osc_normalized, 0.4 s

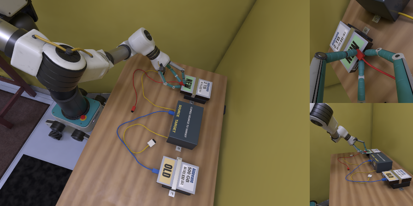R 656 153 62, 72 5 -70, -70 -5 -72, 20, tips 0 -18 200, 14 8 200, -14 8 200. Camera 661 -392 781, -10 47 -87, 93 35 8

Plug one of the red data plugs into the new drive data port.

[-0.007, 0.003, -0.016, 0.012, -0.152, -0.002, 0.78, 0.000, 0.007, 0.001, 0.000, 0.000, 0.000, 0.000, 0.000, 0.000]
